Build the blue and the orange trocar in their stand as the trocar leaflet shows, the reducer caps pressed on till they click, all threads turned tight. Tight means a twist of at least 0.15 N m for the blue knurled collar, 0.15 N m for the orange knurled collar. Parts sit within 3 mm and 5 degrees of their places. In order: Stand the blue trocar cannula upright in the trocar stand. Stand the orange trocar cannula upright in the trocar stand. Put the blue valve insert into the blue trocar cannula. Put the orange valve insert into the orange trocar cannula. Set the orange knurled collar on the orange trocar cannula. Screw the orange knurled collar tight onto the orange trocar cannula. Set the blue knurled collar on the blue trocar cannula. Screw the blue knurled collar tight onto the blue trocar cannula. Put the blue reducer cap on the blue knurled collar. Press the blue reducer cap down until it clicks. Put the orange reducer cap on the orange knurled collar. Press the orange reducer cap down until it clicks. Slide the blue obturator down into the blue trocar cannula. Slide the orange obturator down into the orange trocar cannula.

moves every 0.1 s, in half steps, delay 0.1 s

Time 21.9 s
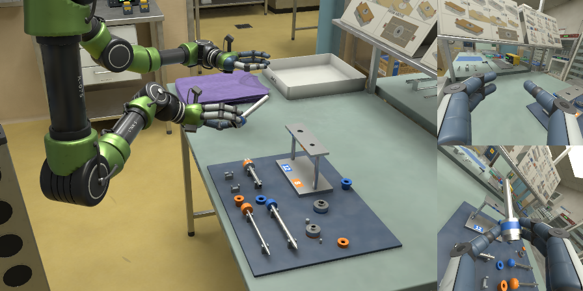C530 R506633517600508496504420440027t500478645i512522646m488523646e426617426 L530621594597500476476500403045t500532645i512469646m488469646e415602570

R518454491423472473500
R523456492422472476500
R528456495422472478500
R532456496421472480500
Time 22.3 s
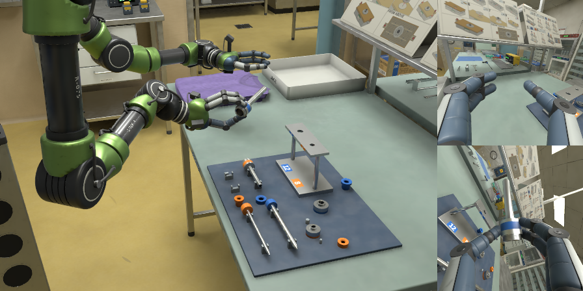C530 R509625517599493514496402481027t500478645i512522646m488523646e424617424 L530621594597500476476500403045t500532645i512469646m488469646e415602570

R536456497420472483500
R541460498419474487500
R543462500419474489500
R546464503418474493500
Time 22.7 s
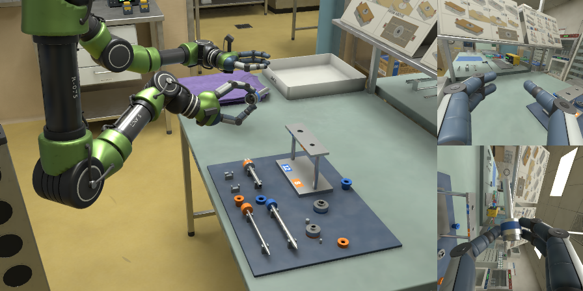C530 R515618517594495533486404526027t500478645i512522646m488523646e423617426 L530621594597500476476500403045t500532645i512469646m488469646e415602570

R550464504419474497500
R553466508418476502500
R557468507417476504500
R560472510418476508500
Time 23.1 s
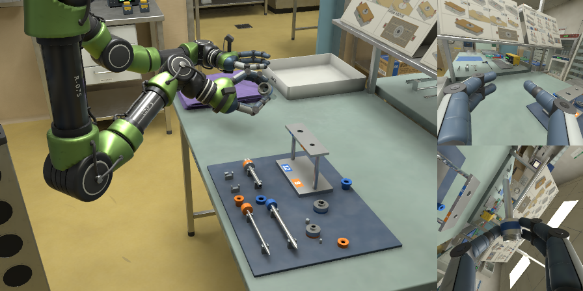C530 R525612519587515546476430568027t500478645i512522646m488523646e427618436 L530621594597500476476500403045t500532645i512469646m488469646e415602570

R564474511417476512500
R569478514417478516500
R574482515418478520500
R574488517423480523500
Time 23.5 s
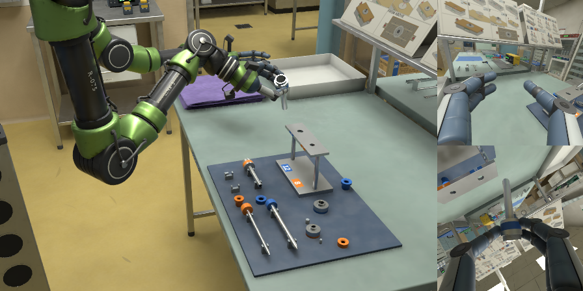C530 R535609521580540545470462588027t500478645i512522646m488523646e435618448 L530621594597500476476500403045t500532645i512469646m488469646e415602570

R573498519428480526500
R562506516440484523500
R542512510457488517500
R521516503476494510500
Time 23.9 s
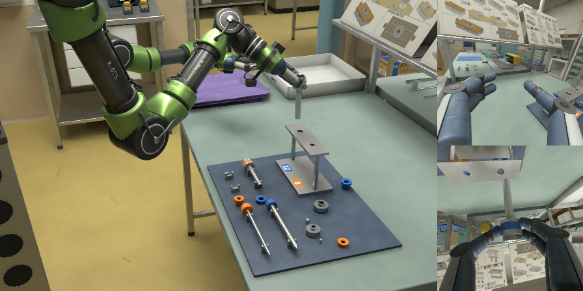C530 R548610524568567530462497592027t500478645i512522646m488523646e452612466 L530622594597500476476500403045t500532645i512469646m488469646e415603570

R506518501
R500520498
R498520499
R498516499
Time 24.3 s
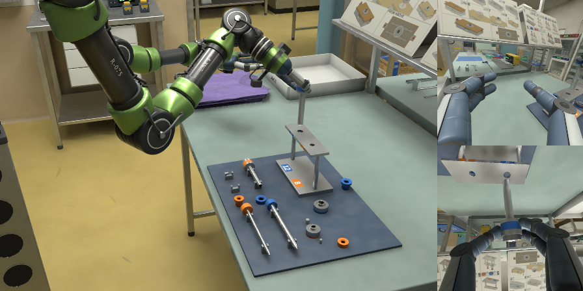C530 R549614524566570528461500592027t500478645i512522646m488523646e453612467 L530621594597500476476500403045t500532645i512469646m488469646e415603570

hold
R500502498
hold
hold
hold
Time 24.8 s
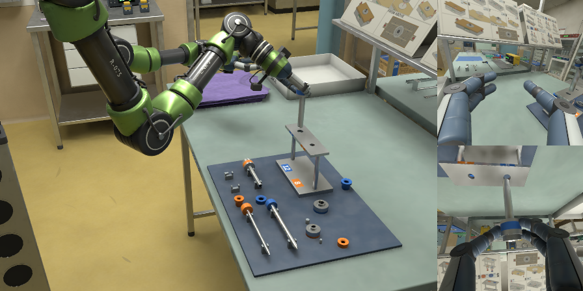C530 R549615524566570528461500592027t500478645i512522646m488523646e453612467 L530621594597500476476500403045t500532645i512469646m488469646e415603570

hold
R497500497504500499500
R497502497506500499500
R497504497508500498500t500520493i500482493m500481493
R499504496
R500506498
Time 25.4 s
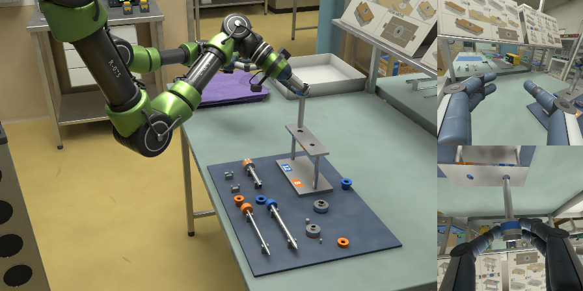C530 R549616524566569529461498592027t500478645i512522646m488523646e452613466 L530621594597500476476500403045t500532645i512469646m488469646e415603570

R500508498
R498510499
R498512499
R498512499
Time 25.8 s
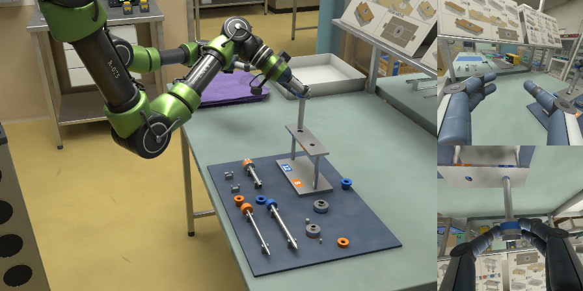C530 R549617524567568530461497592027t500477645i512521646m488522646e451613465 L530621594597500476476500403045t500532645i512469646m488469646e415603570

R498510499
R497510497
R497510497
R498498499
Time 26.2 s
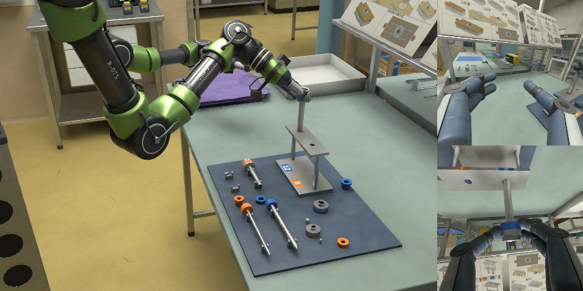C530 R549619524567568530461497592027t500477645i512521646m488522646e451613464 L530621594597500476476500403045t500532645i512469646m488469646e415603570

hold
hold
hold
hold
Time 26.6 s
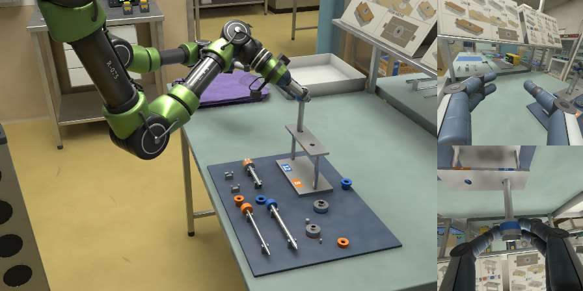C530 R549619524567568530461497592027t500477645i512521646m488522646e451613464 L530621594597500476476500403045t500532645i512469646m488469646e415602570

hold
R499498496
R499492496
R499486496
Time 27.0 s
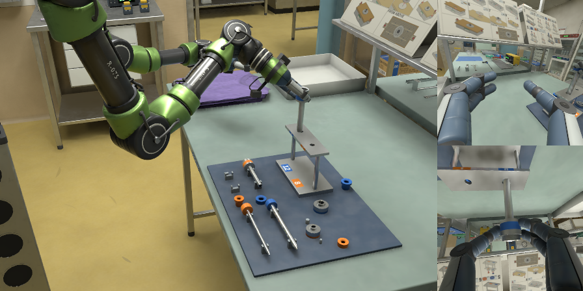C530 R549619524567568530461497592027t500477645i512521646m488522646e451613464 L530621594597500476476500403045t500532645i512469646m488469646e415603570

R500484498
hold
R498494499
hold
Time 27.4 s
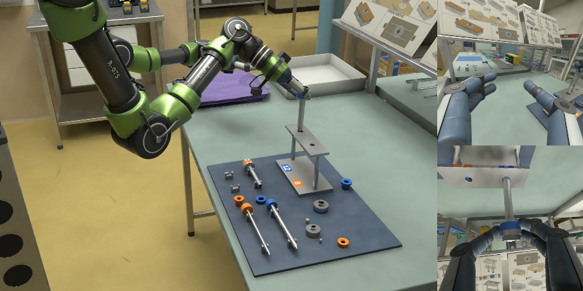C530 R549618524567568530461497592027t500477645i512521646m488522646e451613465 L530621594597500476476500403045t500532645i512469646m488469646e415603570

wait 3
R500502500500500498500
R498504500498500499500
R498508500
R498508500
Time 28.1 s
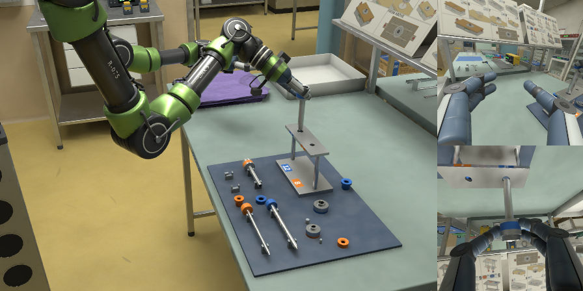C530 R549618524567568530461498592027t500477645i512521646m488522646e451613465 L530621594597500476476500403045t500532645i512469646m488469646e415603570

R498510499
R498512499
R498512499t500521492i500484495
R500510498
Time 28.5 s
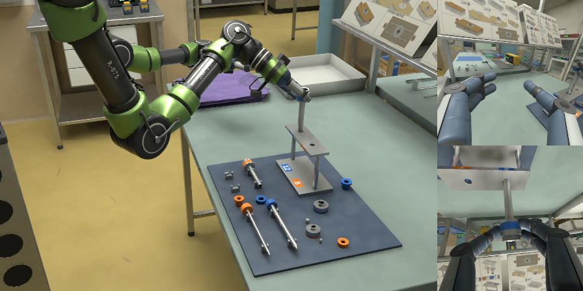C530 R549620525567568529461498592027t500477645i512521646m488522646e451613465 L530621594597500476476500403045t500532645i512469646m488469646e415603570

R500506498
hold
hold
hold
